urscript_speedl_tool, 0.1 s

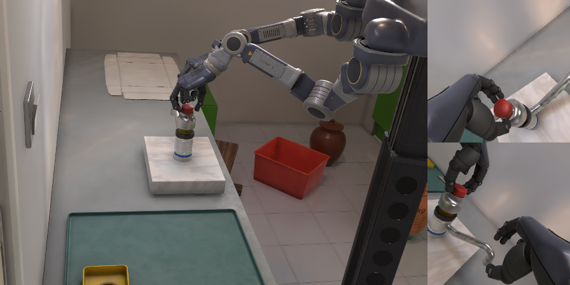R 2 676 1653, -29 94 -18, -80 -34 -49, 46, tips 15 16 124, 24 77 126, 6 78 126, -10 40 67, -22 40 59. L -2 660 1478, 0 100 0, 98 0 20, 39, tips 15 -20 124, 24 -74 126, 6 -73 125, -10 -41 62, -22 -39 56. Base. Camera 884, 5 46 89, 99 -11 0

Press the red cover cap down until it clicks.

speedl(in_tool([0.000, 0.000, 0.000, 0.00, 0.00, 0.00]), a=5) # right
rq_move(133) # right
set_thumb([0.000, 0.000, 0.000]) # right
set_index([0.000, 0.000, 0.000]) # right
set_middle([0.000, 0.000, 0.000]) # right
set_ring([0.000, 0.000, 0.000]) # right
set_little([0.000, 0.000, 0.000]) # right
speedl(in_tool([0.000, 0.000, 0.000, 0.00, 0.00, 0.00]), a=5) # left
rq_move(150) # left
set_thumb([0.000, 0.000, 0.000]) # left
set_index([0.000, 0.000, 0.000]) # left
set_middle([0.000, 0.000, 0.000]) # left
set_ring([0.001, -0.003, 0.011]) # left
set_little([0.004, 0.016, 0.007]) # left
set_base([0.000, 0.000, 0.00])
